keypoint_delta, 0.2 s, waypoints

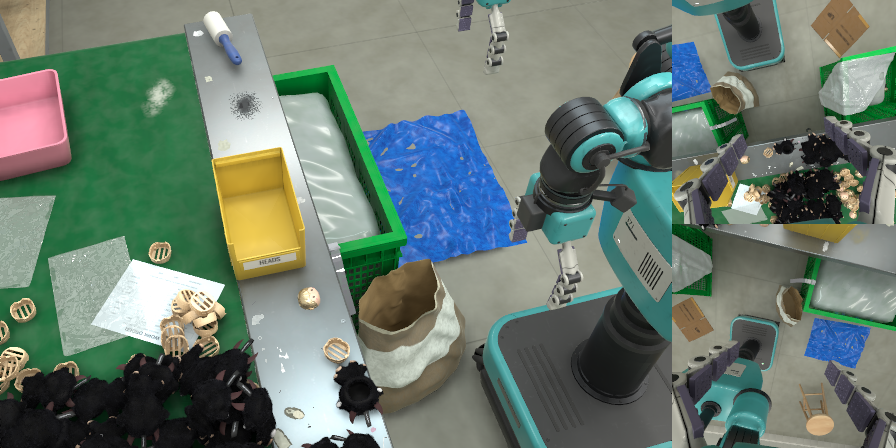R 233 720 987, 0 100 0, -24 0 97, 116. L 270 781 565, 1 100 1, 27 1 -96, 108. Camera 1132, -1 77 64, 100 1 0

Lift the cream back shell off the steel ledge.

R476528466487499517515499484 L479513484519508533499491510
